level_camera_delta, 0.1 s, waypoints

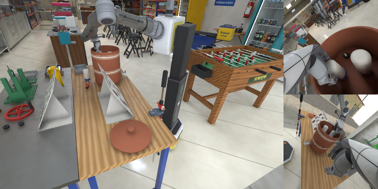R -276 292 1640, 0 100 0, -30 0 -95, 36, tips 14 25 134, 25 77 136, 6 77 136, -11 43 71. L -365 392 1261, 0 100 0, 13 0 -99, 37, tips 13 -14 134, 16 -87 135, 7 -47 80, -11 -43 71. Base. Camera 1481, 2 54 84, 100 -4 0

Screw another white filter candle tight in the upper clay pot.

R500500500500502500499t500500500i500500499m500500500r500500500 L499501500500500500496t500497500i500504500m500500500r500500500 B500500500
